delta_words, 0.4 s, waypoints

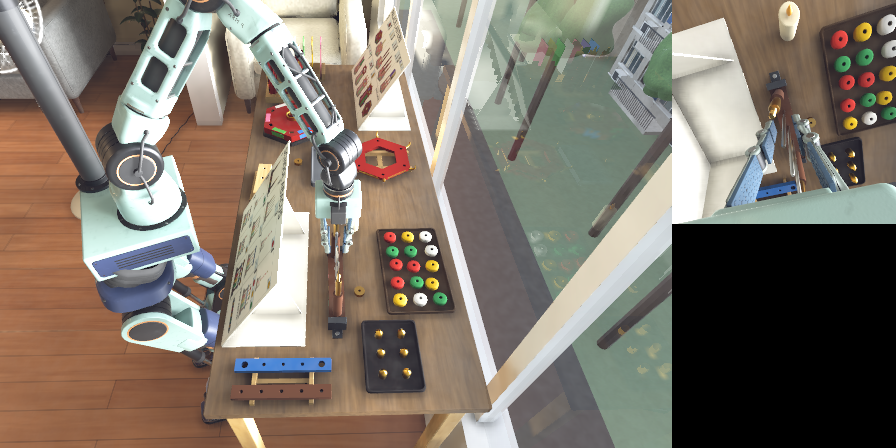R 17 786 622, 0 100 0, 100 0 3, 30. Base. Camera 921, 2 75 66, 100 -2 0

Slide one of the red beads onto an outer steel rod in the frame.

R right 2 up 50 cw 1 B500500500
